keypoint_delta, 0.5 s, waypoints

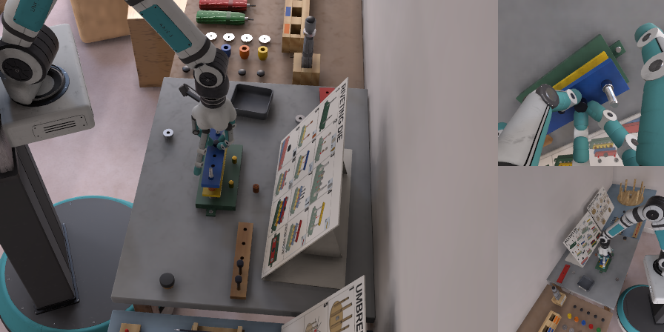R -87 1240 1054, 0 100 0, 100 0 -9, 11, tips 0 -13 146, 90 -29 144, 8 11 146, -8 12 146, -100 -33 140. Base. Camera 1346, 0 79 62, 100 0 0

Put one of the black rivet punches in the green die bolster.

R500500500495500500505500499t500497499i500500500m502502499r498501500l500500500 B500500500
